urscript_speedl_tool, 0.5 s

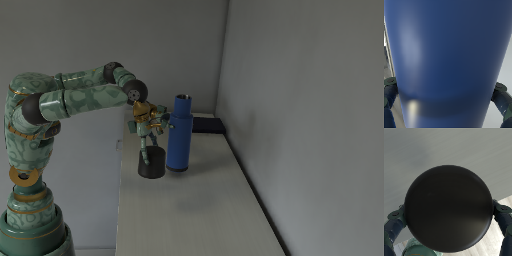R -62 469 942, 31 95 -7, -23 0 -97, 66, tips 0 -38 97, 0 39 98. L 8 476 1201, 79 0 -61, 61 0 79, 66, tips 0 37 97, 0 -40 97. Camera 1567, 4 38 93, 100 -9 0

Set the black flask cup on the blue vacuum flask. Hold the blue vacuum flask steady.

speedl(in_tool([-0.034, -0.054, -0.130, 0.06, 0.00, -0.22]), a=5) # right
rq_move(98) # right
set_thumb([0.000, 0.000, 0.000]) # right
set_index([0.000, 0.000, 0.000]) # right
speedl(in_tool([0.013, -0.160, -0.044, 0.24, 0.01, 0.00]), a=5) # left
rq_move(99) # left
set_thumb([0.000, 0.000, 0.000]) # left
set_index([0.000, 0.000, 0.000]) # left
